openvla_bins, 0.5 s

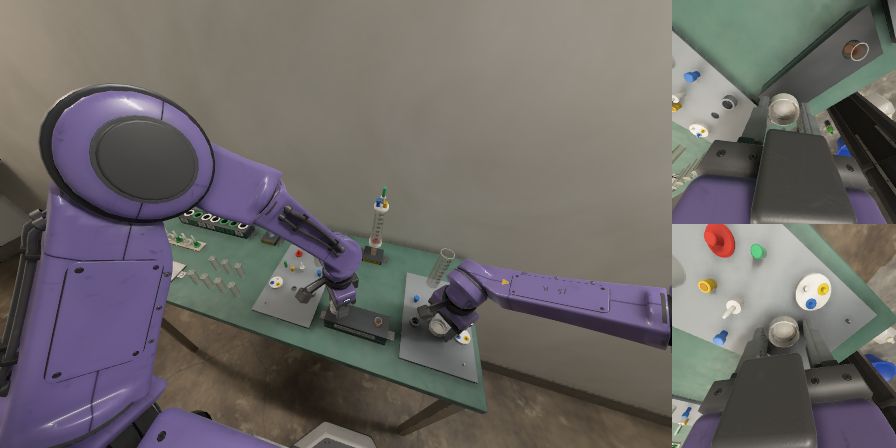R 278 273 601, 0 74 68, 47 60 -65, 53. L 5 212 590, 0 73 68, 38 63 -68, 42. Base. Camera 644, 0 -73 -68

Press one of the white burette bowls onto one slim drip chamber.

128 129 128 128 128 128 144 128 126 126 128 128 128 82 128 128 128
